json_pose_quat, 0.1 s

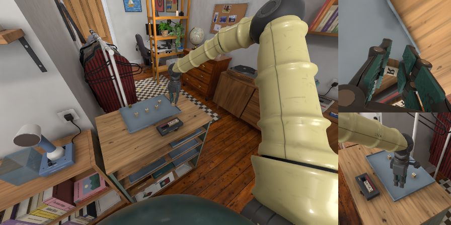R 827 -250 100, 0 -1 -100, -55 -83 1, 21. Camera 131 -23 612, 73 -20 -66, -26 -97 0
{"arm": {"position": [0.827, -0.250, 0.100], "rotation": [0.006, 0.958, -0.288, 0.004], "gripper": 0.021}}

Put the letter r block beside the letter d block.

{"arm": {"position": [0.801, -0.232, 0.105], "rotation": [0.013, 0.994, -0.109, 0.000], "gripper": 0.000}}
